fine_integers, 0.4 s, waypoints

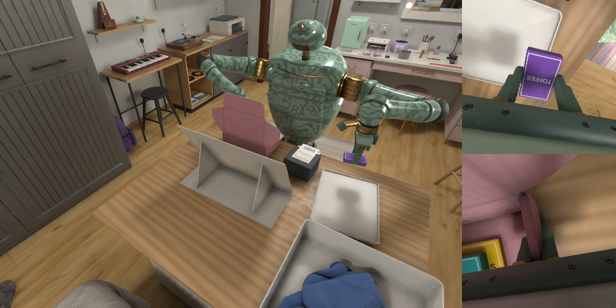R 477 -211 21, 43 0 -90, 1 -100 0, 9. L 436 362 126, 0 0 -100, -97 -24 0, 50. Base. Camera 1296 396 727, -63 -46 -62, -57 82 -2
47730,-21054,2091,-30609,-120,-6944,930,43636,36184,12633,-24697,19414,22,4959,0,0,0

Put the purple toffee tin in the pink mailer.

47779,-21111,1509,-30559,-71,-7127,674,43117,21115,12528,-23556,20827,55,4675,-2,1,1
